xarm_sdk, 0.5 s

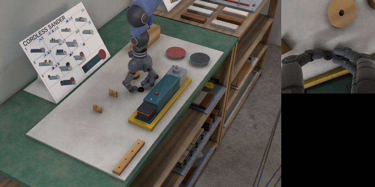R 722 -241 16, 0 0 -100, -76 -65 0, 26, tips 0 -25 159, 15 23 160, -15 23 160. Base. Camera 438 1167 1158, 15 -76 -63, -98 -19 0
arm.set_servo_cartesian([721.5, -240.9, 15.9, -179.9, -0.2, -49.2])
arm.set_gripper_position(144)
arm.move_thumb(0.0, -24.9, 158.6)
arm.move_index(15.2, 23.3, 159.8)
arm.move_middle(-15.2, 23.4, 159.8)
base.move(0.0, 0.0, 0.0)

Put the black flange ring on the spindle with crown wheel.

arm.set_gripper_position(106)
arm.move_thumb(0.0, -24.2, 158.7)
arm.move_index(15.2, 14.1, 160.1)
arm.move_middle(-15.2, 20.0, 160.3)
